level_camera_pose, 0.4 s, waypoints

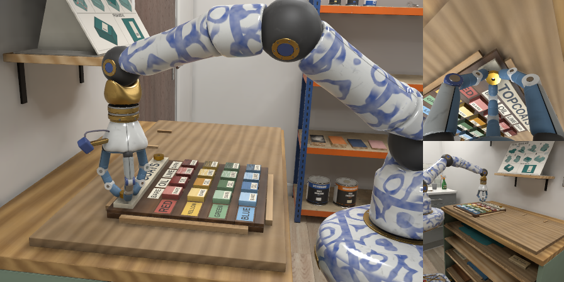R -163 353 826, 1 100 -1, -33 1 94, 22, tips 0 -19 146, 16 10 146, -17 9 147. Base. Camera 418, 1 28 96, 100 -3 0
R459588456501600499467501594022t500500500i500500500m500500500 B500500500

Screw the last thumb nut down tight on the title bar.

R459588456500600499558501581007t500504498i493496497m509494495
